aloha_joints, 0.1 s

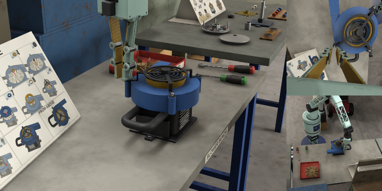R joints 3 39 95 0 46 132, 842 -37 179, 0 0 -100, -71 70 0, 18. Torso joints 104. Base. Camera 817 1106 603, -3 -92 -40, -100 3 0
[0.046, 0.677, 1.657, 0.000, 0.806, 2.306, 0.10, 0.104, 0.000, 0.000, 0.000]

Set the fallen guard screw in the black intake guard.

[0.046, 0.680, 1.660, 0.000, 0.802, 2.308, 0.10, 0.104, 0.000, 0.000, 0.000]
